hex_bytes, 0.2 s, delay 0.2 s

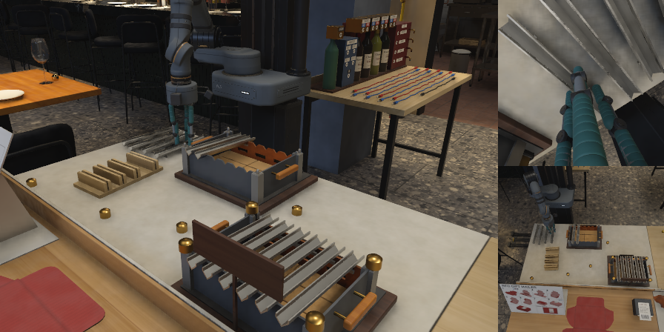R -218 516 1347, 0 100 0, -77 0 63, 37. Base. Camera 544, 0 41 91, 100 0 0

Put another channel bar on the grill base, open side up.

8008007CE800800800C77800800800
